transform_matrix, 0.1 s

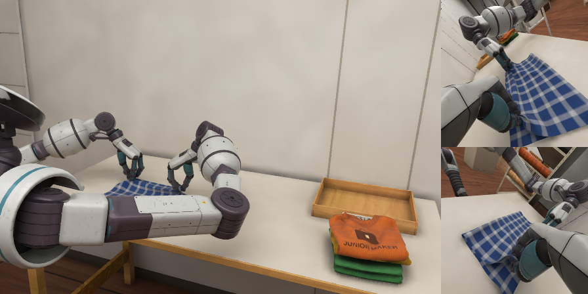R 791 -181 857, 7 0 -100, -31 95 -3, 0, tips 21 51 150, 30 69 153, 6 66 152. L 806 71 856, 8 0 -100, -9 100 -1, 0, tips 21 -47 154, 29 -65 156, 5 -61 155. Base. Camera -487 -923 1487, 87 39 -30, 42 -91 3
right matrix: -0.948 -0.309 0.073 0.791 -0.310 0.951 -0.004 -0.181 -0.068 -0.027 -0.997 0.857; gripper: 0.000; thumb: 0.021 0.051 0.150; index: 0.030 0.069 0.153; middle: 0.006 0.066 0.152
left matrix: -0.993 -0.091 0.075 0.806 -0.091 0.996 0.002 0.071 -0.075 -0.005 -0.997 0.856; gripper: 0.000; thumb: 0.021 -0.047 0.154; index: 0.029 -0.065 0.156; middle: 0.005 -0.061 0.155
base: 0.000 0.000 0.000

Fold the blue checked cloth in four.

right matrix: -0.961 -0.267 0.064 0.793 -0.268 0.963 -0.008 -0.182 -0.060 -0.025 -0.998 0.849; thumb: 0.024 0.064 0.146; index: 0.030 0.060 0.150; middle: 0.006 0.065 0.151
left matrix: -0.995 -0.074 0.066 0.813 -0.074 0.997 0.000 0.070 -0.066 -0.005 -0.998 0.849; thumb: 0.024 -0.072 0.145; index: 0.029 -0.047 0.148; middle: 0.007 -0.055 0.150
